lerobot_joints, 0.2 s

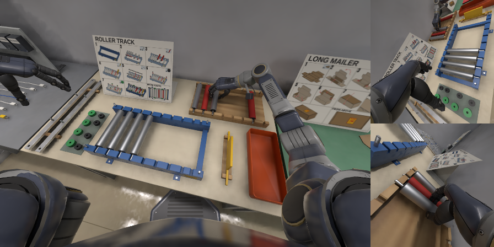R joints 35 62 -56 54 94 -74 -79, 625 -167 50, 20 19 -96, 18 96 23, 25, tips 15 27 124, 22 67 125, 5 66 125, -10 40 60, -21 40 54. L joints 80 86 -52 72 108 -106 -53, 414 449 263, 0 0 -100, -58 82 0, 96, tips 15 12 123, 21 -106 124, 4 -106 125, -13 -107 122, -28 -104 102. Torso joints 510. Base. Head 0 56. Camera 105 1 559, 56 0 -83, 0 -100 0
{"right_j1.pos": 34.9, "right_j2.pos": 61.9, "right_j3.pos": -56.3, "right_j4.pos": 53.5, "right_j5.pos": 93.6, "right_j6.pos": -73.6, "right_j7.pos": -78.5, "right_grip.pos": 26, "right_thumb_x.pos": 14.7, "right_thumb_y.pos": 26.8, "right_thumb_z.pos": 124.4, "right_index_x.pos": 22.4, "right_index_y.pos": 67.3, "right_index_z.pos": 125.1, "right_middle_x.pos": 5.2, "right_middle_y.pos": 66.4, "right_middle_z.pos": 124.7, "right_ring_x.pos": -9.6, "right_ring_y.pos": 39.9, "right_ring_z.pos": 60.3, "right_little_x.pos": -21.0, "right_little_y.pos": 40.4, "right_little_z.pos": 54.5, "left_j1.pos": 80.1, "left_j2.pos": 86.2, "left_j3.pos": -52.2, "left_j4.pos": 72.4, "left_j5.pos": 108.3, "left_j6.pos": -105.7, "left_j7.pos": -53.5, "left_grip.pos": 100, "left_thumb_x.pos": 15.1, "left_thumb_y.pos": 12.0, "left_thumb_z.pos": 123.1, "left_index_x.pos": 21.1, "left_index_y.pos": -105.7, "left_index_z.pos": 124.2, "left_middle_x.pos": 4.0, "left_middle_y.pos": -106.2, "left_middle_z.pos": 125.3, "left_ring_x.pos": -12.5, "left_ring_y.pos": -106.9, "left_ring_z.pos": 121.5, "left_little_x.pos": -28.1, "left_little_y.pos": -104.4, "left_little_z.pos": 102.2, "t1.pos": 510.1, "forward.pos": 0.0, "left.pos": 0.0, "turn_left.pos": 0.0, "pan.pos": 0.0, "tilt.pos": 56.1}

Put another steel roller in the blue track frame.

{"right_j1.pos": 36.0, "right_j2.pos": 65.2, "right_j3.pos": -56.1, "right_j4.pos": 58.0, "right_j5.pos": 94.4, "right_j6.pos": -75.6, "right_j7.pos": -72.5, "right_grip.pos": 11, "right_thumb_x.pos": 20.2, "right_thumb_y.pos": 68.3, "right_thumb_z.pos": 104.6, "right_index_x.pos": 20.5, "right_index_y.pos": 45.7, "right_index_z.pos": 117.0, "right_middle_x.pos": 5.0, "right_middle_y.pos": 46.9, "right_middle_z.pos": 115.8, "right_ring_x.pos": -9.6, "right_ring_y.pos": 40.3, "right_ring_z.pos": 57.5, "right_little_x.pos": -20.9, "right_little_y.pos": 40.0, "right_little_z.pos": 52.7, "left_j1.pos": 80.2, "left_j2.pos": 86.2, "left_j3.pos": -52.2, "left_j4.pos": 72.5, "left_j5.pos": 108.3, "left_j6.pos": -105.7, "left_j7.pos": -53.5, "left_grip.pos": 100, "left_thumb_x.pos": 15.1, "left_thumb_y.pos": 12.0, "left_thumb_z.pos": 123.1, "left_index_x.pos": 21.1, "left_index_y.pos": -105.7, "left_index_z.pos": 124.2, "left_middle_x.pos": 4.0, "left_middle_y.pos": -106.2, "left_middle_z.pos": 125.3, "left_ring_x.pos": -12.5, "left_ring_y.pos": -106.9, "left_ring_z.pos": 121.5, "left_little_x.pos": -28.1, "left_little_y.pos": -104.4, "left_little_z.pos": 102.2, "t1.pos": 510.4, "forward.pos": -0.1, "left.pos": 0.0, "turn_left.pos": 0.0, "pan.pos": 0.1, "tilt.pos": 56.0}
